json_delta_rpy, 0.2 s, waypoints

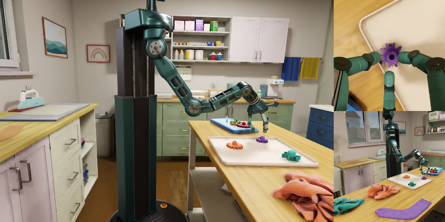R 454 407 68, 27 12 -96, -10 -98 -15, 32, tips 0 -24 152, 21 12 152, -21 12 152. Base. Camera 899 -633 351, -75 64 -19, 65 76 2

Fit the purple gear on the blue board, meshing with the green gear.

{"arm": {"position": {"x": 2.9, "y": -2.9, "z": -1.7}, "rotation": {"roll": -0.1, "pitch": -0.2, "yaw": 0.4}, "thumb": {"thumb_x": 0.0, "thumb_y": -0.3, "thumb_z": 0.1}, "index": {"index_x": 0.6, "index_y": -0.4, "index_z": 0.1}, "middle": {"middle_x": -1.2, "middle_y": 0.7, "middle_z": -0.7}}, "base": {"forward": -0.1, "left": 0.0, "turn_left": 0.0}}
